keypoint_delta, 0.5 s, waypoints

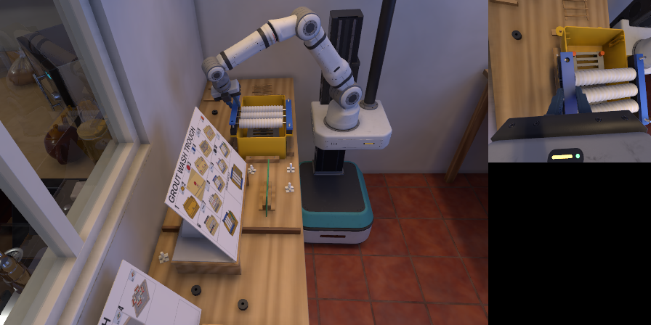R -101 775 1219, 26 91 33, 97 -25 -8, 23. Base. Camera 964, -5 67 74, 100 8 0

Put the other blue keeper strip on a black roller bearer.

R500512506522495497477507500 B500500500
